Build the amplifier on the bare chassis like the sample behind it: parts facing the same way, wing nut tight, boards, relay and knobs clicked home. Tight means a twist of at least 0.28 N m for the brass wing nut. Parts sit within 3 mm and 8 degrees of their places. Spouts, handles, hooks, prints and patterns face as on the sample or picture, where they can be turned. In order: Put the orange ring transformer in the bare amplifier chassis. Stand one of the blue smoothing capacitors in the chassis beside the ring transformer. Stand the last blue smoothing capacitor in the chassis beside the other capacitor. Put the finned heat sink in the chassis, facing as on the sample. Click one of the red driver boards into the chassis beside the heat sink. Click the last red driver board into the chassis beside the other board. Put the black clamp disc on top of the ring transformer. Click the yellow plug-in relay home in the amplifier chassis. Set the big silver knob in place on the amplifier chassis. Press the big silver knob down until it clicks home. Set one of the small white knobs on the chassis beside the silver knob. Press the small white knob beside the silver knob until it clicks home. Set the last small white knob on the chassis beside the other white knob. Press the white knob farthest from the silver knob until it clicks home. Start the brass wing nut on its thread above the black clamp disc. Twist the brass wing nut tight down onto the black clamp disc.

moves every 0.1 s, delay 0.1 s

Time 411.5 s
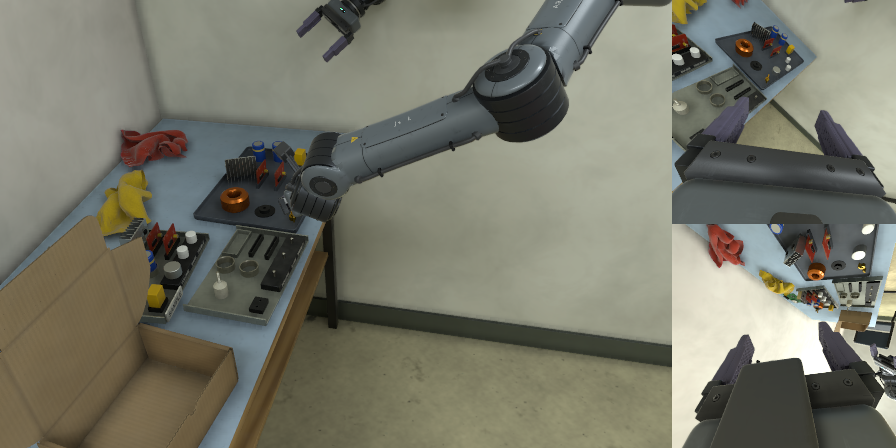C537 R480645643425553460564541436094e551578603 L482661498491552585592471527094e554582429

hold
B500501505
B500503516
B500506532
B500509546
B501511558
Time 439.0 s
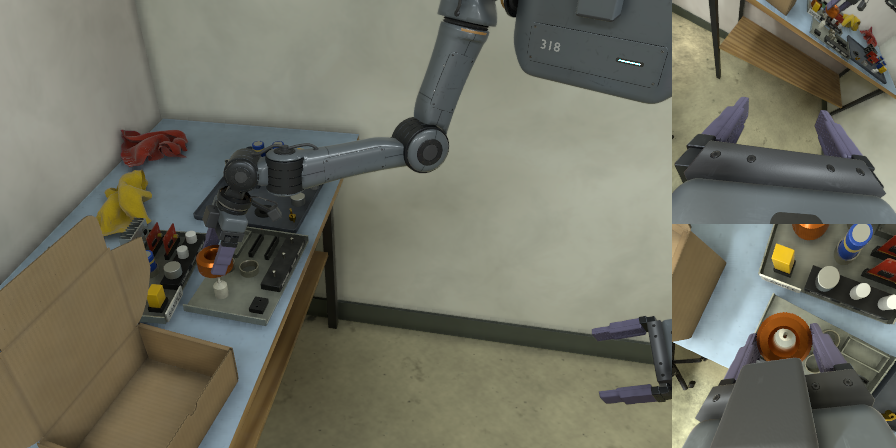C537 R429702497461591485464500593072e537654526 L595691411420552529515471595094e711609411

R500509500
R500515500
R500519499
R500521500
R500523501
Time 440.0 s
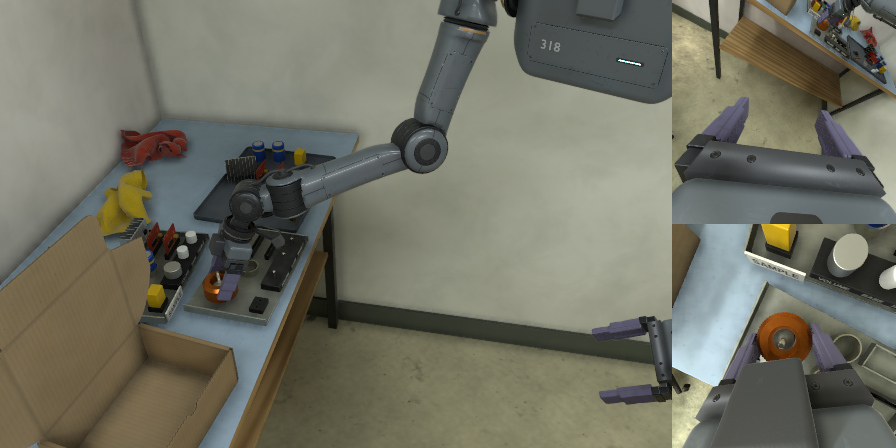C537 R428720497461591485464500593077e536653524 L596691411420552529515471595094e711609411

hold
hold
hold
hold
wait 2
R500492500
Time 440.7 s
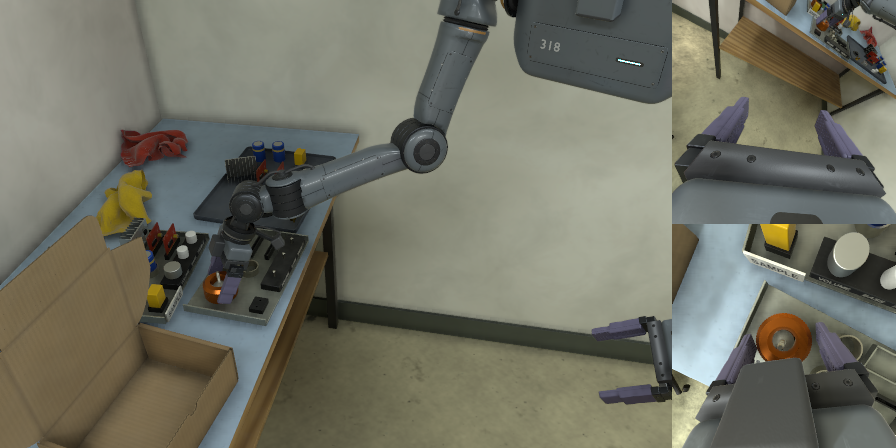C537 R428721497461591484464501593087e536653524 L595691411420552529515471595094e711609411

R500483500
R500472503
R500466508500502500470
R500472520500504500500
R501482533500507500500
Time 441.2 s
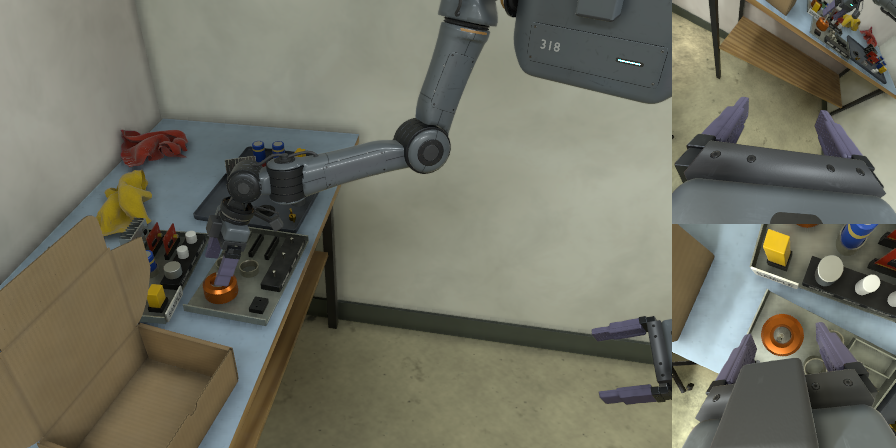C537 R429708499460591485466501594087e538654526 L595691411420552529515471595094e711609411

R501491545500509500500
R501497552500510500500
R501499554500510500500
R501499555500511500500
R502500555500511500500
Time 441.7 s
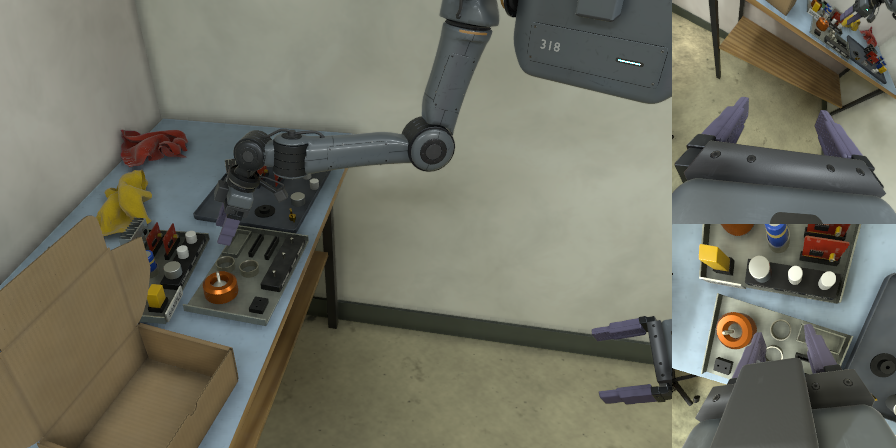C537 R430704525458590492483501598057e542657533 L595691411420552529515471595094e711609411

R502499554501511500500
R502499554501511500500
R501498554500511501500
R501499554500511501500e496500505
R502499554500511500500e494500506
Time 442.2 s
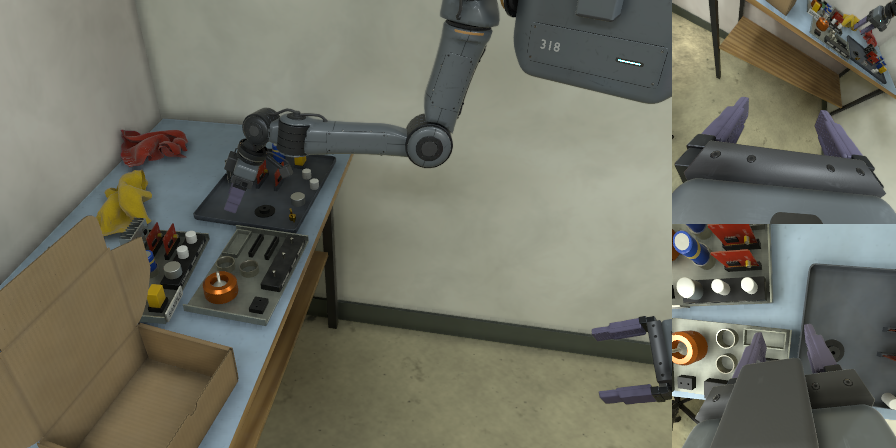C537 R431704555457590501504501600057e543658538 L595691411420552529515471595094e711609411

R502498554500511500500e492499510
R501498555501511500500e491499512
R502499555501510500500
R502499554501510500500
R502498554500511500500
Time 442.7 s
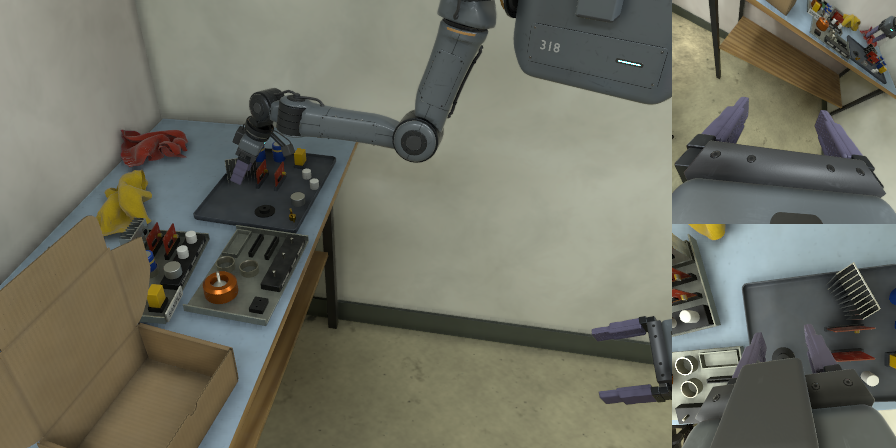C537 R433703585458590510523501597057e538658543 L595691411420552529515471595094e711610411

R502499554500511501500
R502499554501511501500
R503500554501511500500
R503500555500511500500
R502501554500511500500
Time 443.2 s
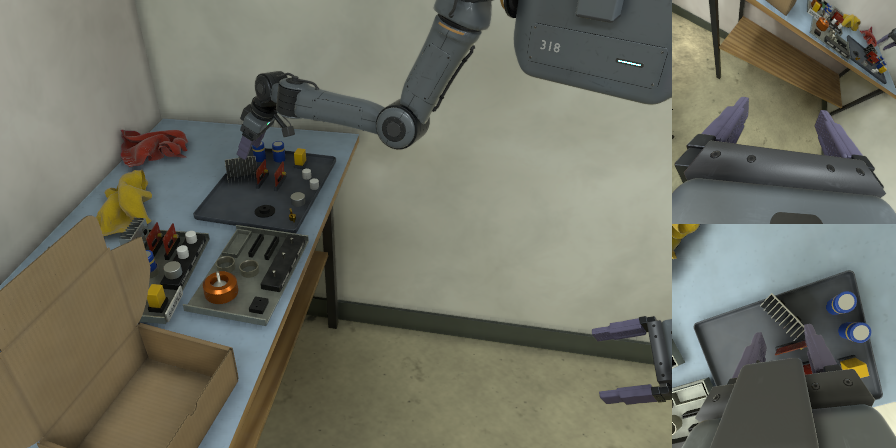C537 R434703615460590519543500590057e531655552 L595691411420552529515471595094e711610411

R502503553501511500500
R502506550501510500500
R502509538500507500500
R502510523500504500500
R501509509
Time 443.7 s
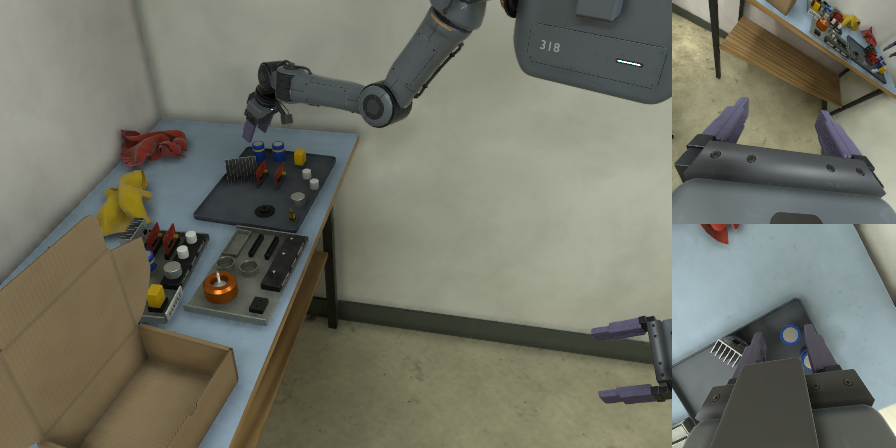C537 R436706640464590525558501582057e522649565 L595691412420552529515471594094e711610411

R501506502501501500500
R500503500
hold
hold
hold
R500506499
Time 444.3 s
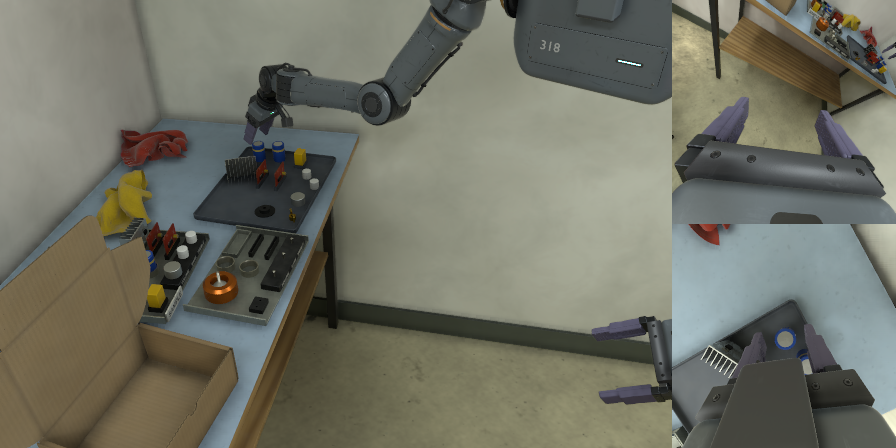C537 R436708642464590526559500581057e522648567 L595691411420552529515471595094e711610411

R501512498
R501518498
R500520499500500500460
R500516500499500500460
R500509500500500500460
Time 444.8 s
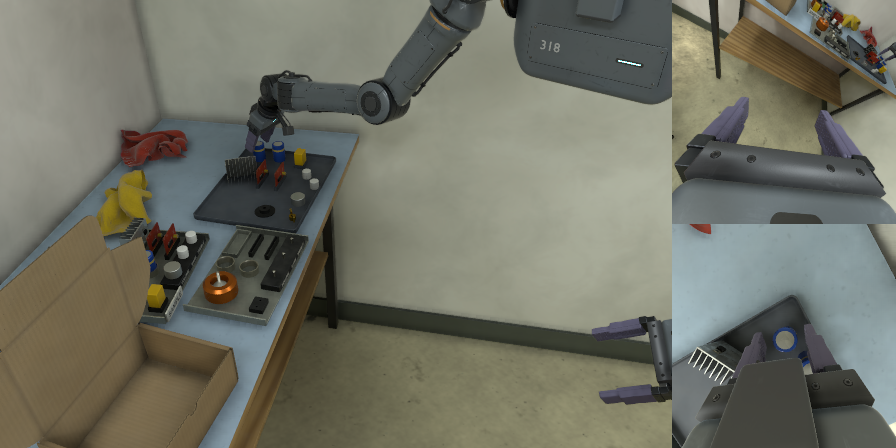C537 R436716641464590526559500581057e521648567 L595691411420552529515471595094e711610411

R500504500
R501502499500500500460
R501500500500500500465
hold
hold
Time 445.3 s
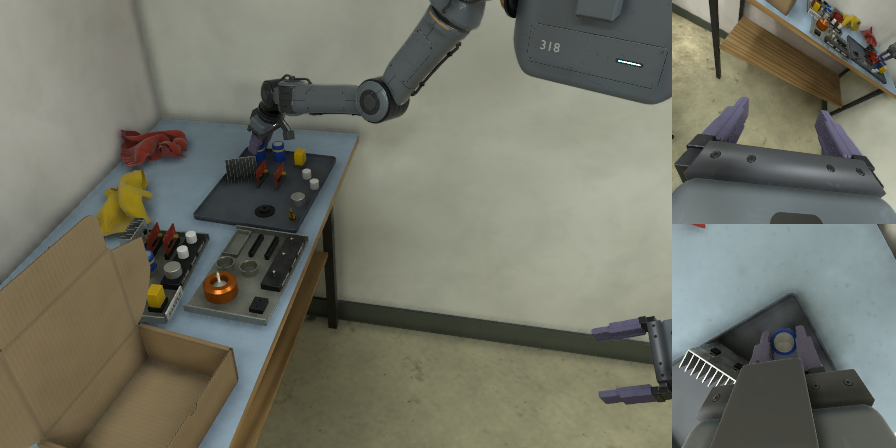C537 R436718641464590526559500581034e521648568 L595691411420552529515471595094e711610411

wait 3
R500501500
hold
hold
R501493500
R501483498
R499471492500498500500
R498463484500497500500
R497467470500494500500
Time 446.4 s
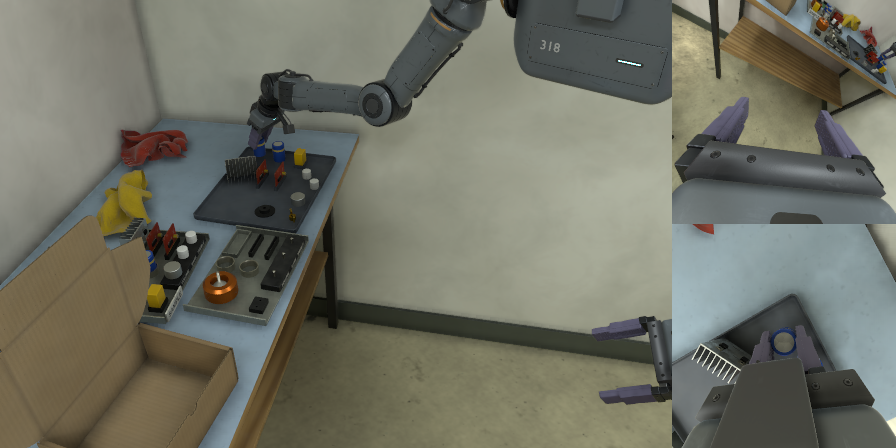C537 R436711640464590526558500582034e523649566 L595691411420552529515471595094e711610411

R497477458499492500500
R497488450499490500500
R496495447500489500500
R496498446500489500500
R497500446500489500500
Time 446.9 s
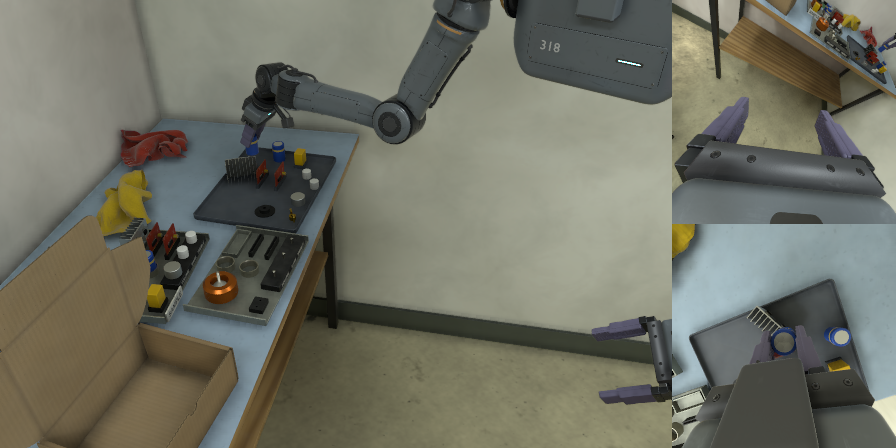C537 R434700617460590520545500590034e530655555 L595691411420552529515471595094e711610411

R497500446500489500500
R497500446500490500500
R497500447499490500500
R497501446499489500500
R496500446500489500500e508501483
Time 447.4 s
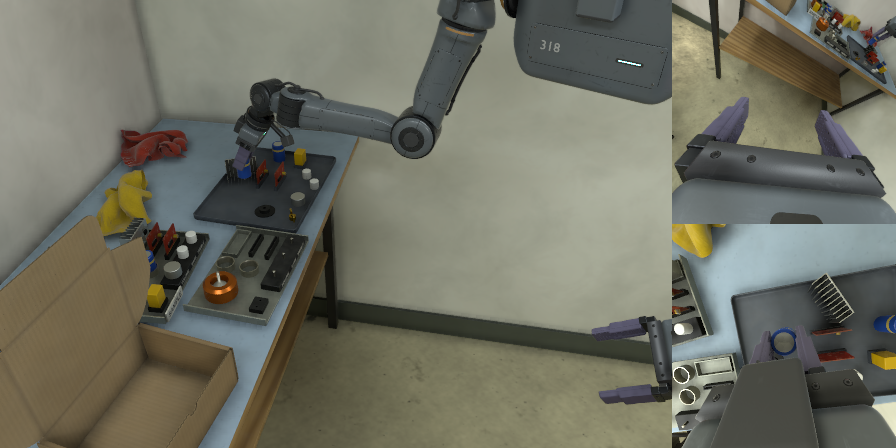C537 R432700587457590511526500597034e538658546 L595691411420552529515471595094e711610411

R496500446500489500500e507500485
R497500446500489500500
R497501447500489500500
R497503447499489500500
R497503446499489500500
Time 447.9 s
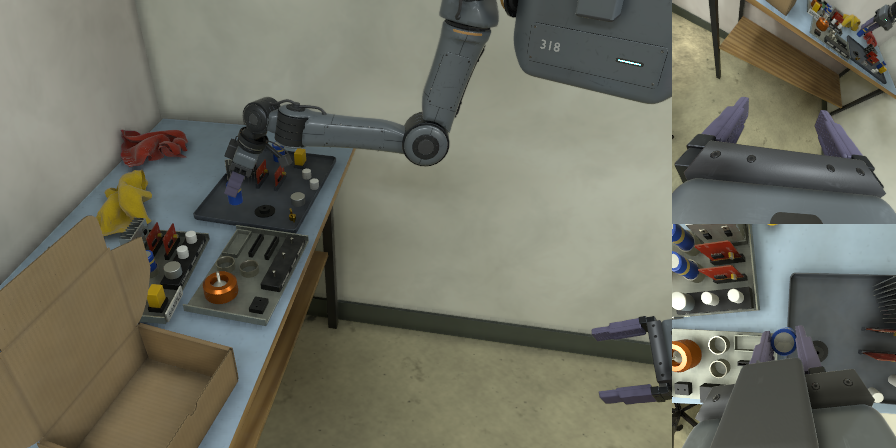C537 R430700555456590502503500600034e542658538 L595691411420552529515471595094e711610411

R497505446500490500500
R497508447500490500500
R498512449500490501500
R498516454499491500500
R499518468499493500500
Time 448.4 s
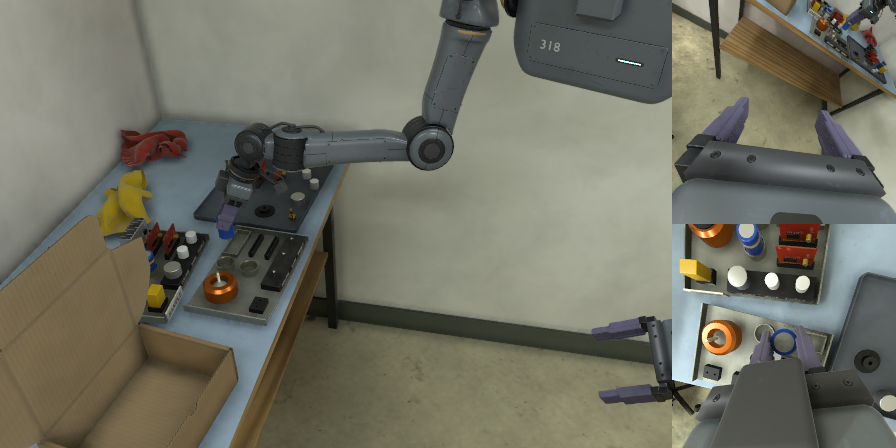C537 R428704528456590494486500599034e542658533 L595691411420552529515471595094e711609411

R499517484
R500513495500499500500
R500508499
R500503500
hold
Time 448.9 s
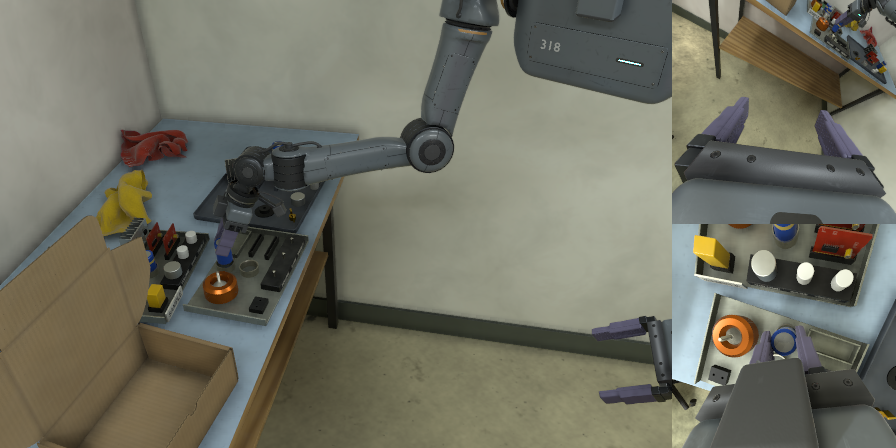C537 R428712519457590490479501598034e541656530 L595691411420552529515471595094e711609411

hold
R499504500
R499507500
R499510500
R500511500500500501515
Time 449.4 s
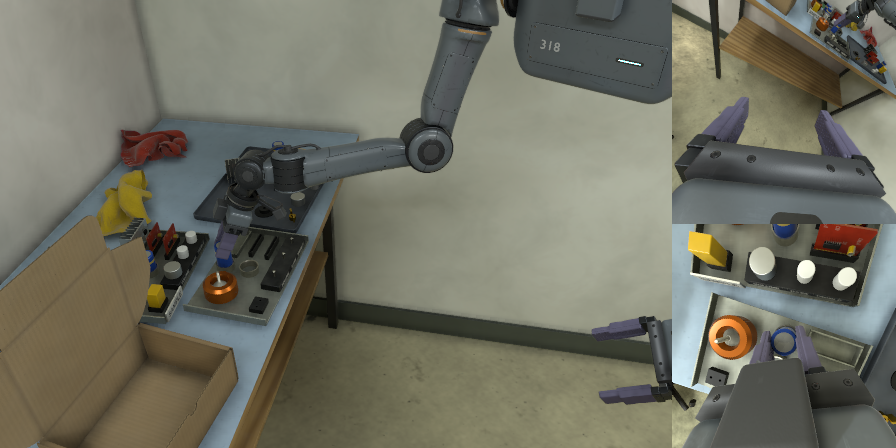C537 R427714519457590490479501598034e541656530 L595691411420552529515471595094e711609411

R500509500
R500505500
R500502500
R500502500
hold
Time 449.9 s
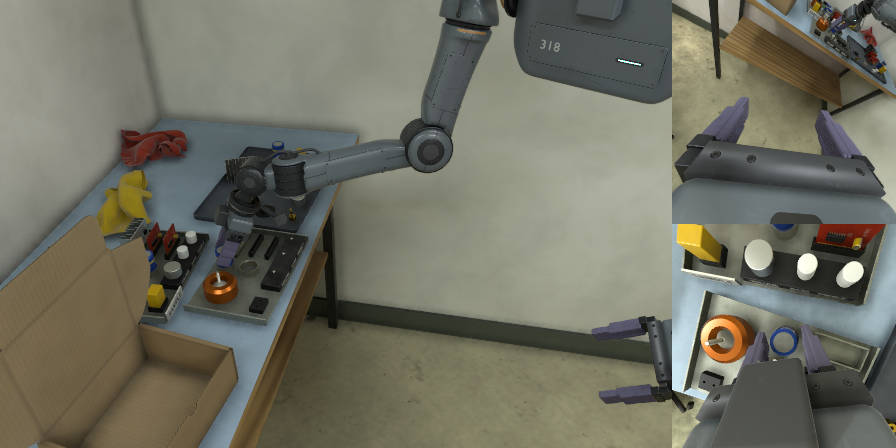C537 R427718519456589490479500598049e541656529 L595691411420552529515471595094e711609411

hold
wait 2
R500492500
R500482500
R501472503
R502466509500502499508
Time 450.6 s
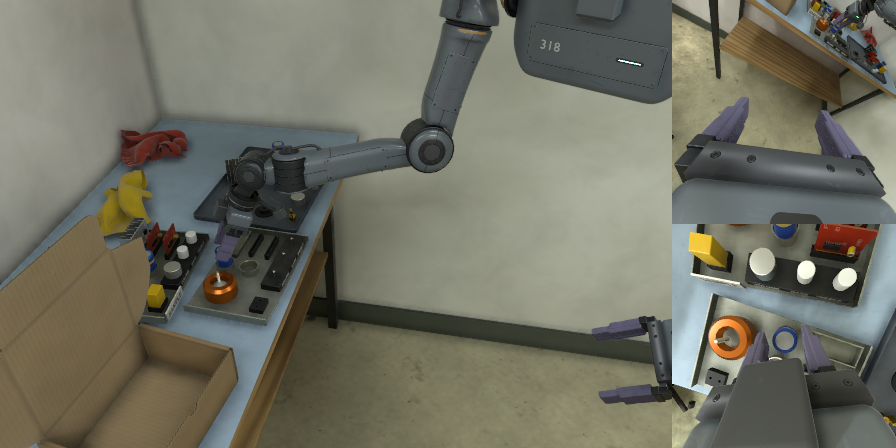C537 R427712519456589490479500598049e541656530 L595691411420552529515471595094e711609411

R503473521500505499500
R504483533500507500500
R508493545501509500500
R509498551500511499500
R509500554500511499500
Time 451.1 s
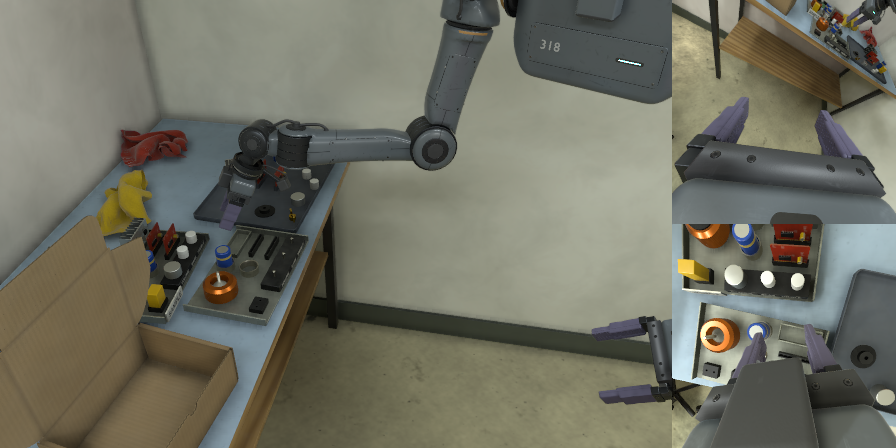C537 R431702536456590496491500600057e544658535 L595691411420552529515471594094e711609411

R509500555500511500500
R510500555500512500500
R510500554500512499500
R509500554501511499500
R509500555501511500500
